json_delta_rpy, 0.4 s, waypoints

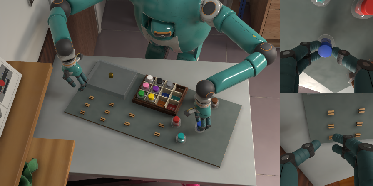R 596 -179 145, -1 8 -100, -5 100 8, 21, tips 0 -20 145, 12 19 146, -12 18 146. L 496 365 72, 0 0 -100, -66 -75 0, 19, tips 0 18 145, 12 -18 147, -12 -18 146. Base. Camera 1479 630 1577, -53 -30 -79, -45 89 -3

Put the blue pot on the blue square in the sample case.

{"right": {"position": {"x": 0.2, "y": -0.2, "z": 0.1}, "thumb": {"thumb_x": 0.0, "thumb_y": -0.8, "thumb_z": -0.1}, "index": {"index_x": 0.0, "index_y": 0.3, "index_z": 0.0}, "middle": {"middle_x": 0.0, "middle_y": 1.1, "middle_z": 0.0}}, "left": {"position": {"x": -18.8, "y": -39.9, "z": 53.9}, "rotation": {"roll": 0.1, "pitch": 0.0, "yaw": 0.0}, "grip": 0.03, "thumb": {"thumb_x": 0.0, "thumb_y": -9.3, "thumb_z": -3.3}, "index": {"index_x": 0.0, "index_y": 8.1, "index_z": -2.3}, "middle": {"middle_x": 0.0, "middle_y": 7.9, "middle_z": -3.0}}, "base": {"forward": -0.1, "left": -0.2, "turn_left": 0.0}}
